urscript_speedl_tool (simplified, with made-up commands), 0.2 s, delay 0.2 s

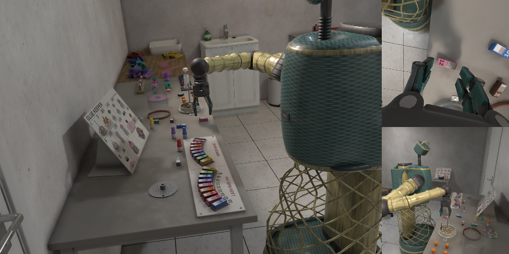R 6 599 1660, 0 100 -1, -100 0 1, 61. Base. Camera 1449, -4 38 92, 100 9 0

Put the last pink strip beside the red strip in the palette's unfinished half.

speedl(in_tool([-0.002, 0.003, 0.027, 0.00, 0.00, 0.00]), a=5)
rq_move(117)
set_base([0.000, 0.000, 0.00])
